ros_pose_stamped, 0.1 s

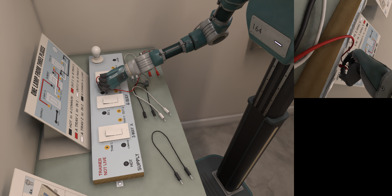R 484 -419 54, 62 -68 -38, 73 68 -3, 0, tips 16 37 107, 18 56 110, 6 45 62, -10 43 56, -22 41 51. Base. Camera 609 394 787, -28 -63 -72, -92 39 1
pose: {position: {x: 0.4841, y: -0.4186, z: 0.0543}, orientation: {x: 0.323, y: 0.767, z: -0.232, w: 0.504}}
gripper: {position: 0.0000}
thumb: {thumb_x: 0.0161, thumb_y: 0.0369, thumb_z: 0.1066}
index: {index_x: 0.0182, index_y: 0.0562, index_z: 0.1102}
middle: {middle_x: 0.0064, middle_y: 0.0454, middle_z: 0.0624}
ring: {ring_x: -0.0101, ring_y: 0.0433, ring_z: 0.0561}
little: {little_x: -0.0216, little_y: 0.0415, little_z: 0.0510}
base: {forward: 0.0000, left: 0.0000, turn_left: 0.000}

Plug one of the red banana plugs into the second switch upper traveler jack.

pose: {position: {x: 0.4780, y: -0.4199, z: 0.0415}, orientation: {x: 0.323, y: 0.770, z: -0.236, w: 0.496}}
thumb: {thumb_x: 0.0200, thumb_y: 0.0583, thumb_z: 0.0922}
index: {index_x: 0.0243, index_y: 0.0336, index_z: 0.0920}
middle: {middle_x: 0.0065, middle_y: 0.0454, middle_z: 0.0623}
ring: {ring_x: -0.0102, ring_y: 0.0433, ring_z: 0.0558}
little: {little_x: -0.0211, little_y: 0.0415, little_z: 0.0513}
base: {forward: -0.0002, left: 0.0000, turn_left: -0.001}
